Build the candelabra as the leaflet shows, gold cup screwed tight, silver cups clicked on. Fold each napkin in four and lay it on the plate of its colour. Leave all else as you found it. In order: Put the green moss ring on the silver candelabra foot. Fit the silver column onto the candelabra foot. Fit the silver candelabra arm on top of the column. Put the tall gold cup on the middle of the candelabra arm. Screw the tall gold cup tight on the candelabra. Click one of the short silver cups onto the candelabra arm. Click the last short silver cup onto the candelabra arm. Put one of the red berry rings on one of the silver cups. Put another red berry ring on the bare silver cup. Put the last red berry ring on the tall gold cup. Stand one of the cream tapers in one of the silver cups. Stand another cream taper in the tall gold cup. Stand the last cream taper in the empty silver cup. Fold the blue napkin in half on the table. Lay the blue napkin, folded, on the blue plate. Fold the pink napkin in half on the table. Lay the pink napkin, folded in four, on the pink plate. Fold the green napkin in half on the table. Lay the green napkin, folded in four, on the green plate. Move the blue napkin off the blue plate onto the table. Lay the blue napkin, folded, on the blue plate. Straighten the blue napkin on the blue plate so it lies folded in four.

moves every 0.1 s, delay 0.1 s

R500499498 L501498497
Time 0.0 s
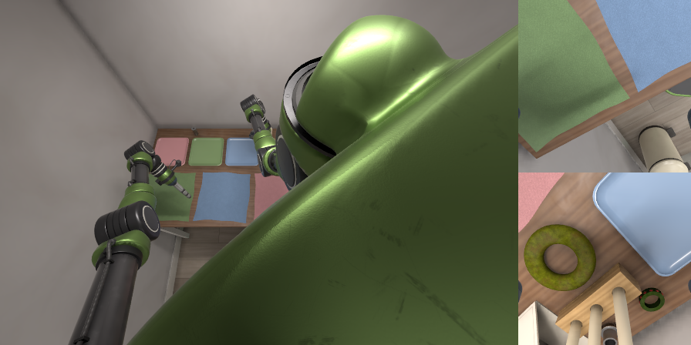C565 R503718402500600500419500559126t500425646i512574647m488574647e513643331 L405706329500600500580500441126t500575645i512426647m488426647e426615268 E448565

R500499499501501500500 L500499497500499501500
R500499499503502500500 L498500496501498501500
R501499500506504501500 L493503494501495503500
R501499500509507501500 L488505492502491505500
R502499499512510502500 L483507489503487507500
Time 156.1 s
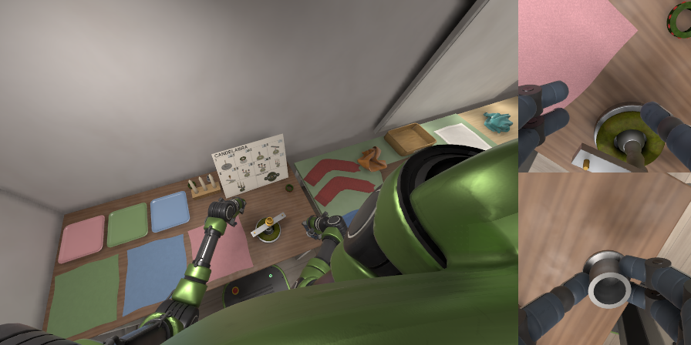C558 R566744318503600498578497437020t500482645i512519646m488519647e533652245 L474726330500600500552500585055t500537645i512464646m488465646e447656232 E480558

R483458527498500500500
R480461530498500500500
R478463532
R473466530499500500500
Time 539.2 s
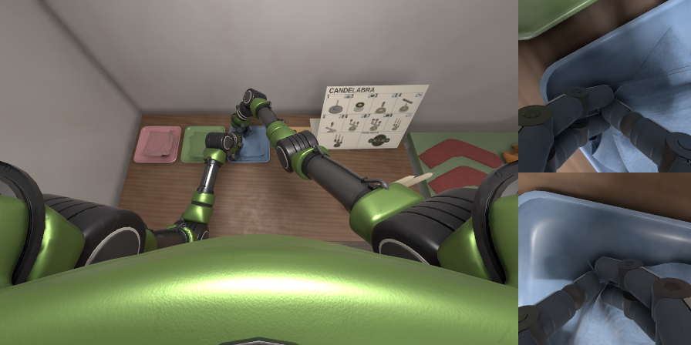C568 R478708386501600503595498531000t500491645i512501647m488503646e528622316 L472708357501600501552498585000t500507645i512498646m488499646e448653256 E500569

R501502498
Rt500530480i500475484
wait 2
R501501498 L501499499
R501499498 L501498499
R502496498 L501495499
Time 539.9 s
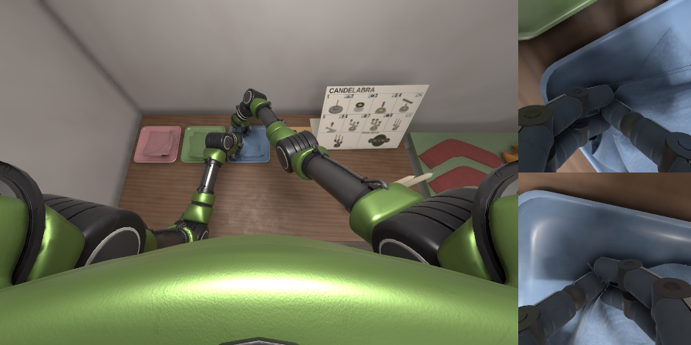C568 R478709386501600503595498531000t500491645i512501646m488503645e528622316 L472708357501600501552498585000t500507645i512498646m488499646e448653256 E500569

R502493498 L501492499
R502489499 L501489499
R502486499 L502487499
R502485499 L502486499
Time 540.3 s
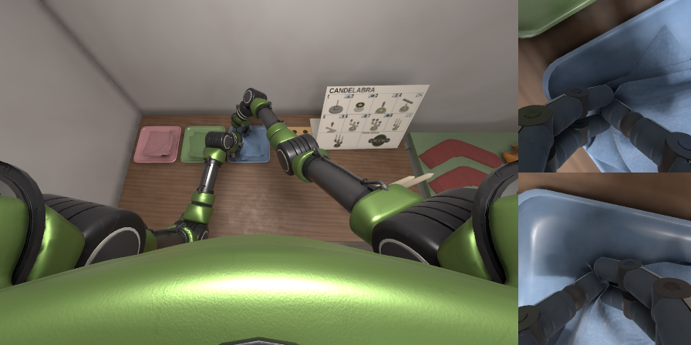C568 R479707386501600503595498531000t500491645i512501646m488502645e529624314 L472707357501600501552499585000t500506645i512498646m488499646e448653256 E500569

R502485499 L502487499
R502486499 L502487500
R502488499 L502489499
R502491499 L501491499
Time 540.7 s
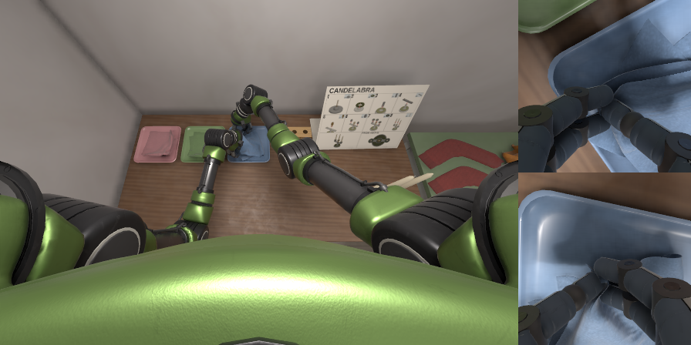C568 R479702386501600503595498531000t500491645i512501646m488502645e530626313 L473702357501600501552499585000t500506645i512498646m488499646e448653256 E500569

R501493499 L501493499
hold
hold
hold
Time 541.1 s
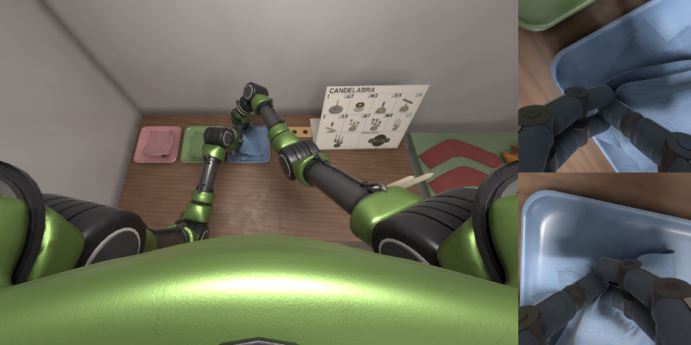C568 R479700386501600503595498531000t500491645i512501646m488502645e530627312 L473700357501600501552499585000t500506645i512498646m488499646e448653256 E500569

R501499499
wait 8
R501498499 L501498499
R501496499 L502496499
R503493499 L503493499
